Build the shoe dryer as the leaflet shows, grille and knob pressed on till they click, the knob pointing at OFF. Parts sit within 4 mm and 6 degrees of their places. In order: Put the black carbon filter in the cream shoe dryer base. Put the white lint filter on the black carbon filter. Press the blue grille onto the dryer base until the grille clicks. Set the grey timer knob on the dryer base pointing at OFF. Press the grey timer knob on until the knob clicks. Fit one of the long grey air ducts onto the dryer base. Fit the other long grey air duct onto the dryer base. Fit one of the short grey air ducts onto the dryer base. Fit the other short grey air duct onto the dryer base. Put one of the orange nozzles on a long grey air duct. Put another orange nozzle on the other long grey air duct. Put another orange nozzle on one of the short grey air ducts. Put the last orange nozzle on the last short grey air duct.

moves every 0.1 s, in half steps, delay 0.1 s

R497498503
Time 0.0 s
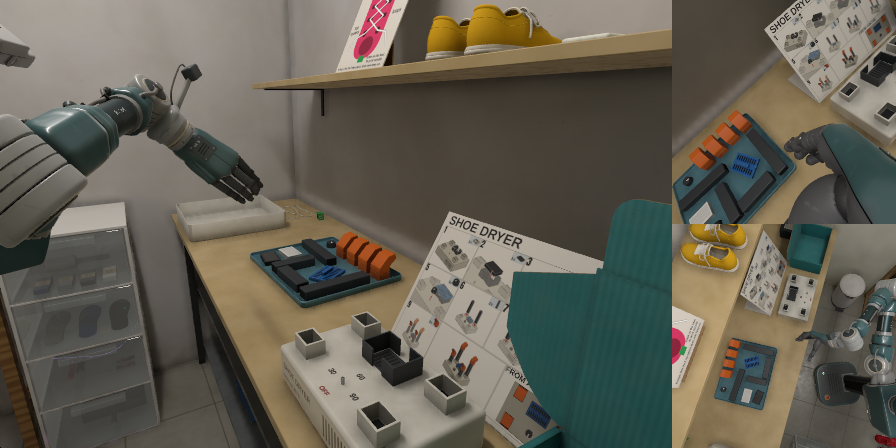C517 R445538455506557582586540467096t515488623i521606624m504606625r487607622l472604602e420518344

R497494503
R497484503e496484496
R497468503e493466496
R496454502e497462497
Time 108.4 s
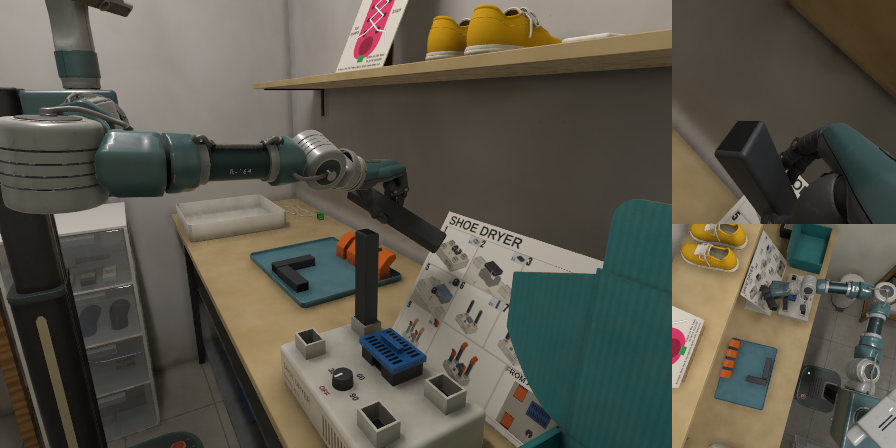C517 R524551433541585533560448561033t515521625i524569626m507569625r490543556l478542551e421516357

R509488456522532512500e479506493
R507490455522530512500t501516497
R507492457521530509500t501517497m500493498
R505496457521530509500t502519496i499490498m500492498
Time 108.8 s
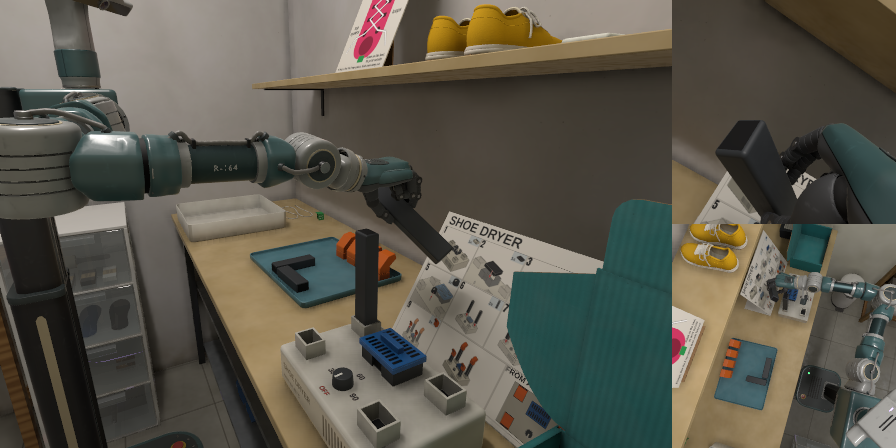C517 R526548423541584537576447537033t515521625i524569626m506569625r490543556l478542551e417516356

R506496459523530511500
R505498457523530511500t502517496m500493498
R505500457523530508500t501514497i499492498m500494498
R505502457523530508500t501512497i499493498m500495498
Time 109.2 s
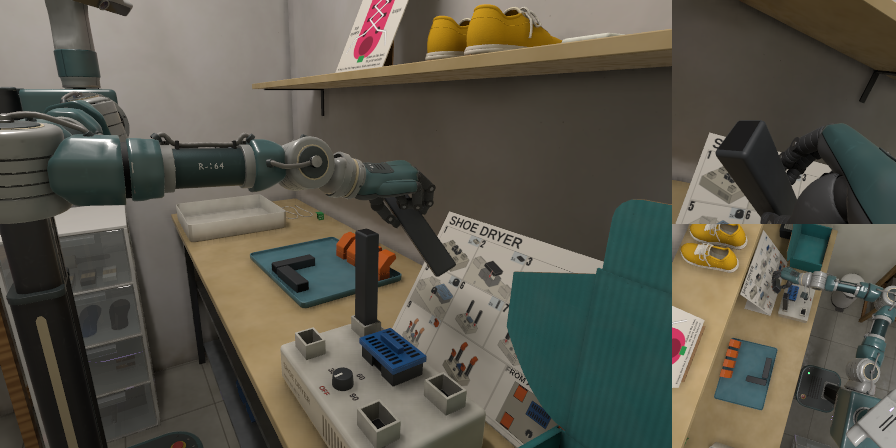C517 R529548413543581541586449510033t515521625i524569626m507569626r490543556l478542551e413517354

R505506457524530509500t501510498i499494498m500496498
R503508459524530509500t501511498m500496499e489530500
R502510458523532508500t502517496i499492498m499494498r500500501
R502510458524532506500t503526493i498487497m499490497
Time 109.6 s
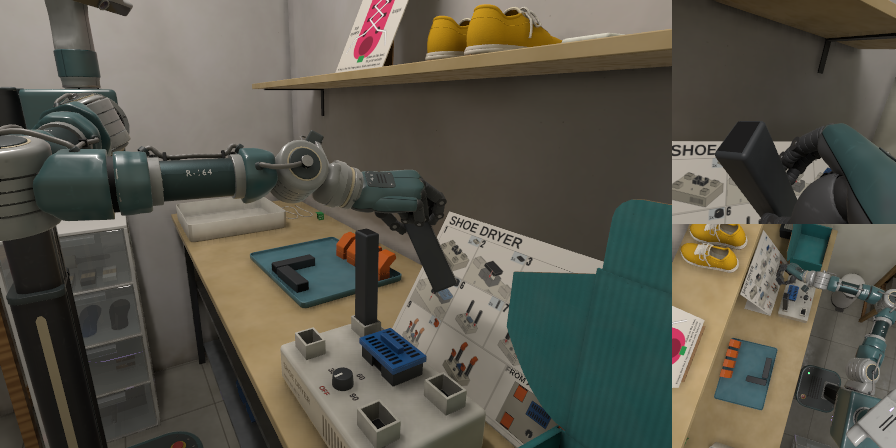C517 R530549404548576544588456482034t515520624i524569626m507569625r490543556l478542551e409522354

R503512456524530506500t504533490i498483496m499486495
R503514456523530508500t503533489i498483495
R503516456523530508500t503531491r500501499
R503518456523530508500t503526493i498485496m500488496
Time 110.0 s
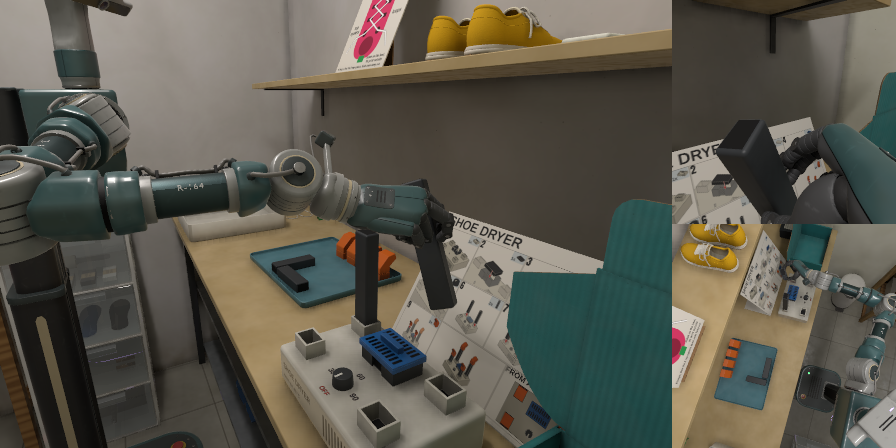C517 R532551394554571545583466455032t515522624i524569626m506569626r490543557l478542551e407528354

R502522455523530508500t503522495i498488497m500490497
R500524453523532508500t502517496i499491498m500493498
R502526452520532508500t502514497i499492498m499495498e503520506
R502528452520532508500t501511498i499494499m500496499e506516506
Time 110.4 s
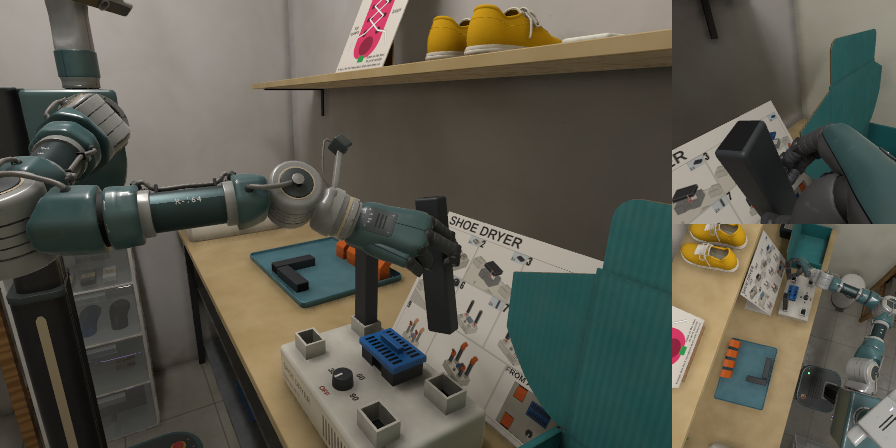C517 R533556384560567544571481433033t515521625i523569626m507569626r490543556l478542551e406532355

R502532452520532508500t501510499m500497499e509512505
R502534452519530509500t501514497i499492498m500495498e511508505
R500538462514524508500t502517497i499491498m499493498e511508505
R499536475510516507500t502516497
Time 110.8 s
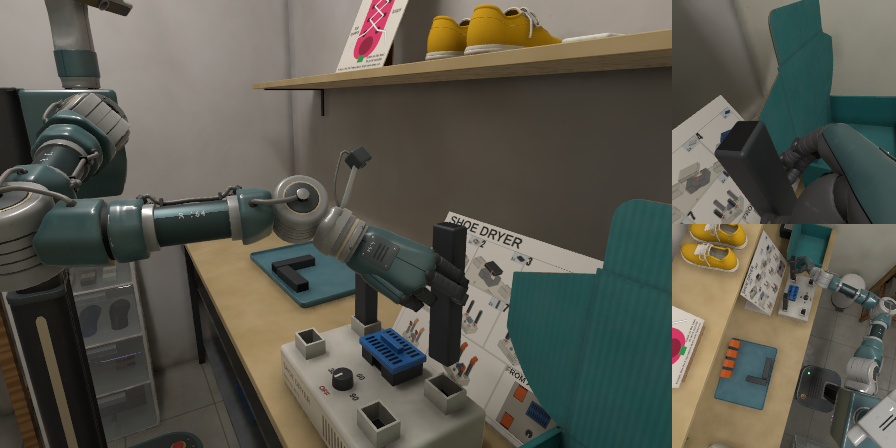C517 R534563373566565539554496416034t515521625i523569626m507570626r490543556l478542551e407535356

R498524487504508504500t502518496i499490498
Rm500493498
Rt502517497i499491498
Rt502515497m500494498
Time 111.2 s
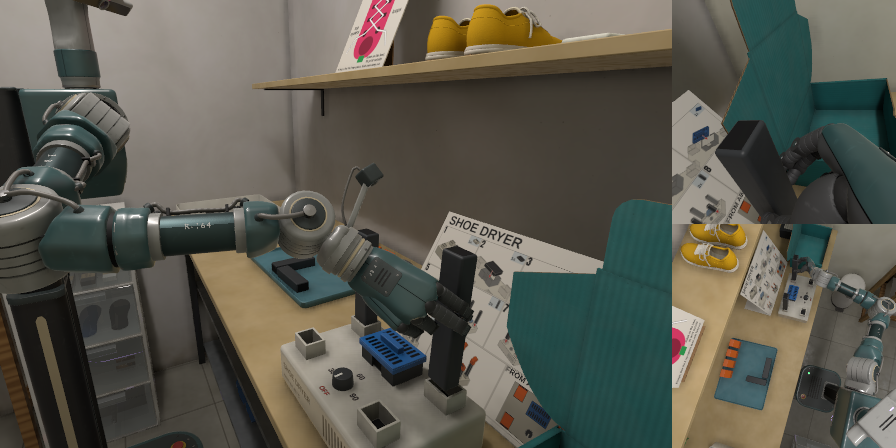C517 R535569369566565537548502412033t515521625i523569626m506569626r490543556l478542551e409536357

Rt501513497i499492498
R497498503500500497500t501512498i500493498m500495499
R497500503500500494500t501511498m500496499
R494500503500500494500t501515497i499492498m500495498
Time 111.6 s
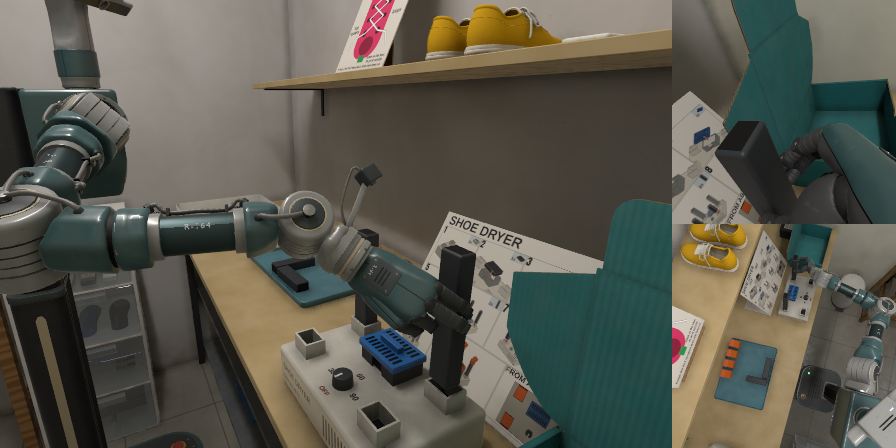C517 R535569369567564537548501412034t515521625i524569626m506569626r490543556l478542551e408536357

R494500503500498494500t502518496i499491498m500493498
Rt502519496i499490498
R499500501500500497500t502521495i499489497m500492497
R499498501t502520495
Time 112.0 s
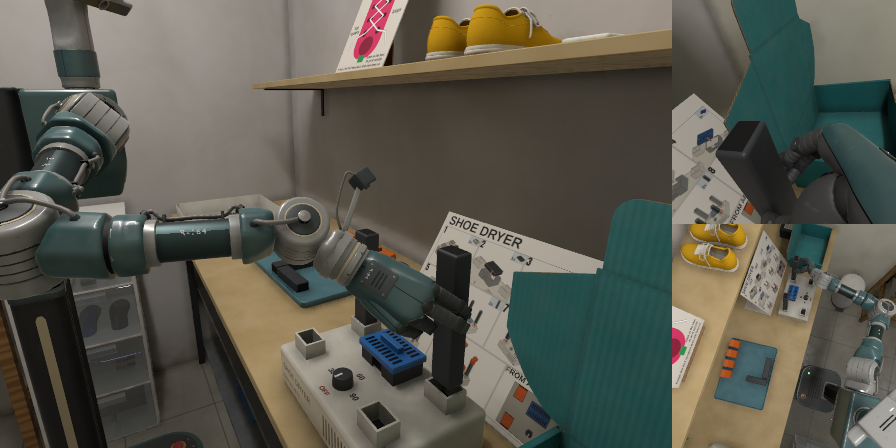C517 R535569369569562538548499413033t515521625i524569626m507570626r490543556l478542551e407538357

Rt502518496
Ri499490498m499493498
R497498500500502503500t502519496m499492498
R497496500500502506500t502520495
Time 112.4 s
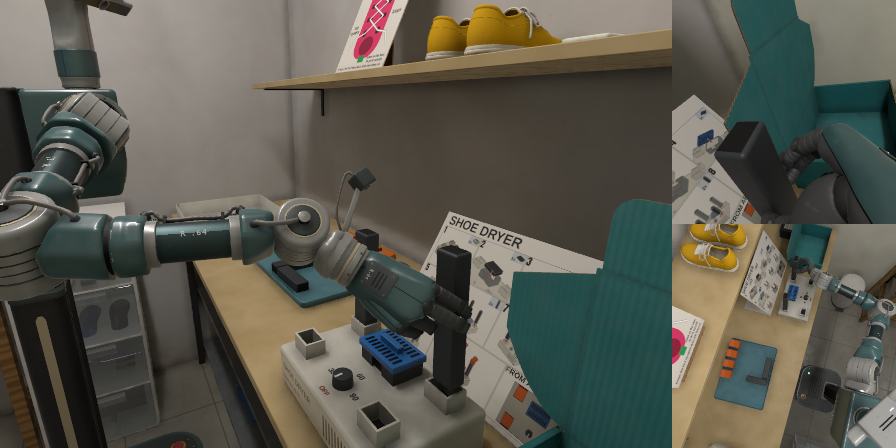C517 R535569369569562537548499412033t515521625i524569626m507569626r490543556l478542551e407538357

R499500501t502519495i498489497
R497506503t502517496i498490497m500493497
R496510502t502515497i499491498m500493498
R497512500i499491498
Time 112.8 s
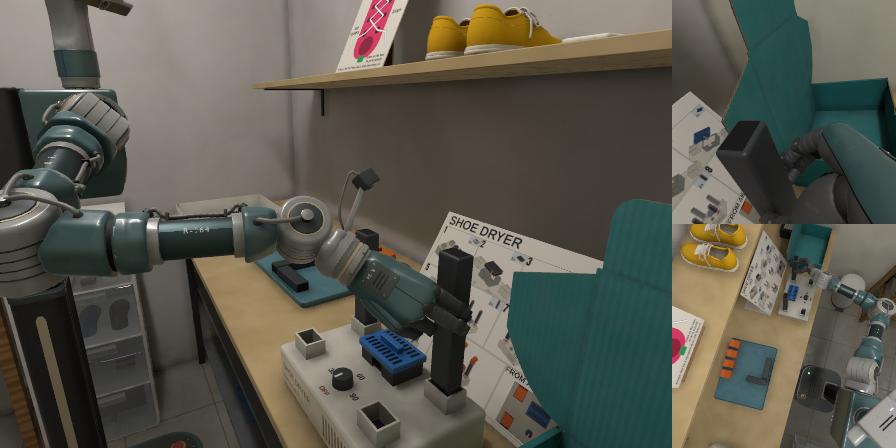C517 R535570369568563537547500412033t515521624i523569626m507569626r490543556l478542551e408537357

R497514500t503521495i499489497m499491497
R497516503
R497520503t502520495
R499518501
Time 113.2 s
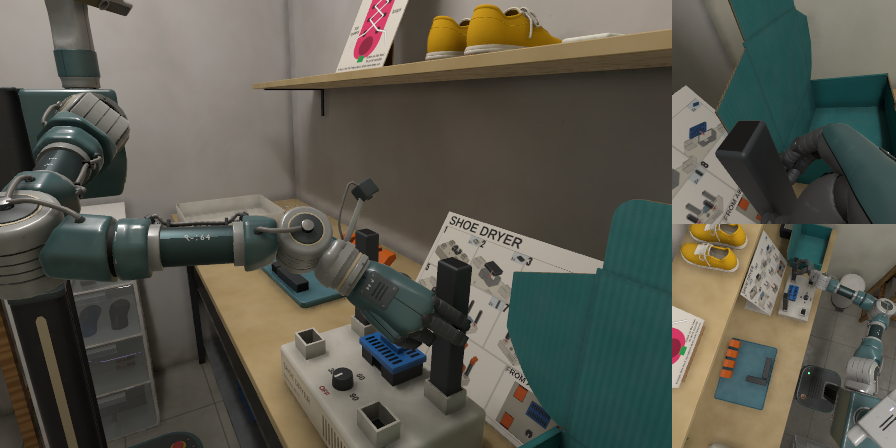C517 R535574369568563537548500412033t515521624i524569626m506569626r490543556l478542551e408538357

R499516501t502522494
R496512502t503523494i498488497
R496508502
R497504503m500490497
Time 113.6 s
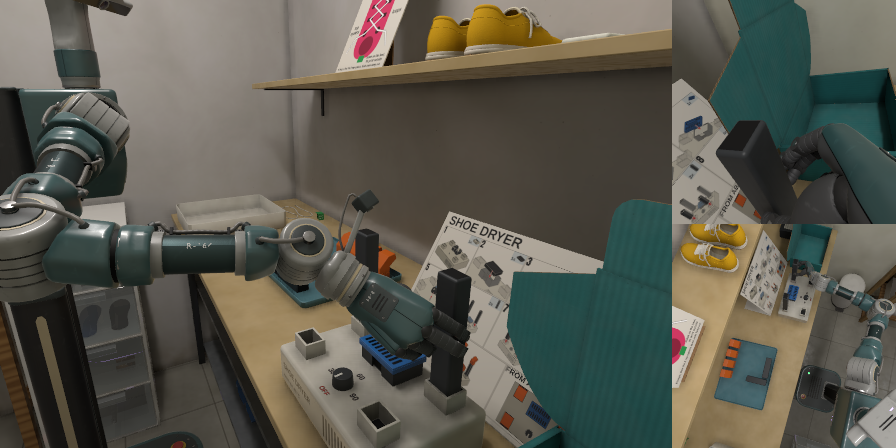C517 R535577369568563537547500412033t515522624i523569626m506569625r490543556l478542551e408539358

hold
R499500501
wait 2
Rt501516496i499491498m500493498
Rt500506499i500497499m500498499
Rt500499500i500501500m500501500
Rt500499500i500502500
